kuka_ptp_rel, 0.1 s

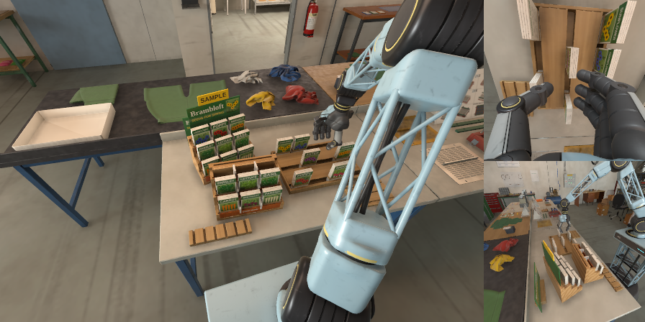R joints 43 30 10 102 -3 45 -30, 615 -385 210, 8 0 -100, 100 -5 8, 40, tips 0 -33 176, 30 31 178, 0 31 179, -30 31 178. Torso joints 507. Base. Camera 17 181 858, 66 -19 -73, -28 -96 0

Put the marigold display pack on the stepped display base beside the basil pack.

PTP_REL {A1 1.04, A2 1.83, A3 -0.21, A4 -2.88, A5 0.01, A6 1.12, A7 -1.43}
GRIP(41.2)
